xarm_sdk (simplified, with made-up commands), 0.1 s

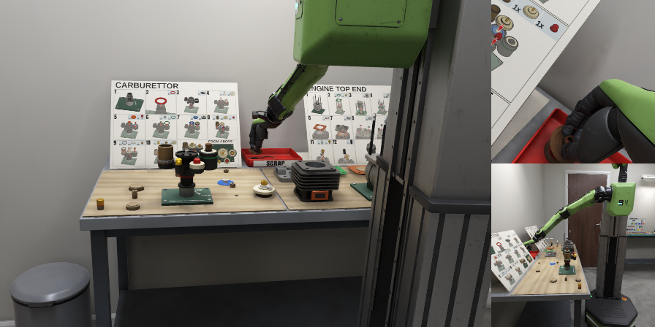R 148 -799 46, 12 -18 -98, 28 -94 21, 8, tips 15 35 125, 24 58 125, 6 58 125, -10 41 60. Base. Camera 220 719 414, -2 -96 -27, -100 1 4
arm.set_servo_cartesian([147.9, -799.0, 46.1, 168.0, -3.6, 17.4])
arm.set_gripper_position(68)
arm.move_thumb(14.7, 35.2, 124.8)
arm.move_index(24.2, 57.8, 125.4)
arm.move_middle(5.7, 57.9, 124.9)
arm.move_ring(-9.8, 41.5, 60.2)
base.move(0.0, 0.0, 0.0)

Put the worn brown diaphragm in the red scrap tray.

arm.set_servo_cartesian([148.1, -798.9, 28.2, 168.3, -3.5, 17.2])
arm.set_gripper_position(0)
arm.move_thumb(14.7, 40.2, 123.5)
arm.move_index(23.6, 55.4, 124.6)
arm.move_middle(5.7, 55.6, 123.9)
arm.move_ring(-9.8, 41.3, 59.5)
